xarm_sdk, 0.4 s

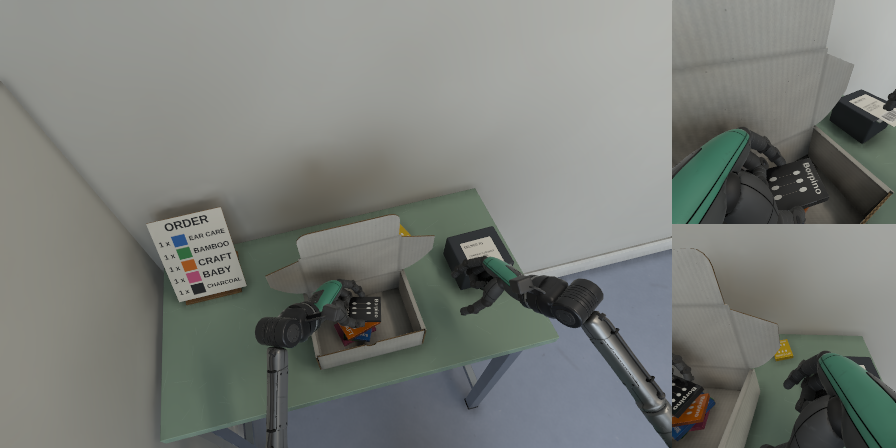R 662 -92 150, 6 64 -77, 100 -9 0, 44, tips 15 6 124, 15 87 126, 6 43 74, -10 40 66, -22 39 60. L 679 114 106, -11 -62 -78, -98 19 -1, 30, tips 15 -19 124, 15 -83 125, 6 -45 63, -10 -42 56, -22 -42 51. Base. Camera 308 149 933, 59 -2 -81, -14 -99 -8
right.set_servo_cartesian([661.5, -91.7, 150.2, 179.8, -39.9, 85.0])
right.set_gripper_position(394)
right.move_thumb(14.6, 5.9, 124.4)
right.move_index(14.6, 87.3, 125.6)
right.move_middle(6.2, 43.5, 74.0)
right.move_ring(-10.0, 40.4, 66.0)
right.move_little(-21.6, 39.3, 59.7)
left.set_servo_cartesian([679.1, 113.9, 106.2, -179.0, -38.7, -101.8])
left.set_gripper_position(264)
left.move_thumb(15.3, -19.0, 124.2)
left.move_index(15.4, -82.6, 125.2)
left.move_middle(6.2, -45.1, 63.1)
left.move_ring(-10.1, -42.3, 56.1)
left.move_little(-22.0, -41.8, 50.7)
base.move(0.0, 0.0, 0.0)

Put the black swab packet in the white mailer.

right.set_servo_cartesian([661.5, -91.6, 150.2, 179.8, -39.9, 85.0])
right.set_gripper_position(396)
right.move_thumb(14.7, 5.5, 124.4)
right.move_index(14.6, 87.5, 125.6)
right.move_middle(6.3, 43.6, 73.7)
right.move_ring(-10.0, 40.4, 66.2)
right.move_little(-21.4, 39.3, 59.7)
left.set_servo_cartesian([679.8, 117.0, 67.2, -179.1, -38.7, -101.6])
left.set_gripper_position(131)
left.move_thumb(16.2, -30.5, 122.4)
left.move_index(16.3, -72.7, 124.3)
left.move_middle(6.2, -44.3, 62.7)
left.move_ring(-10.6, -41.7, 56.7)
left.move_little(-21.7, -41.8, 50.6)
base.move(-0.1, 0.0, 0.0)
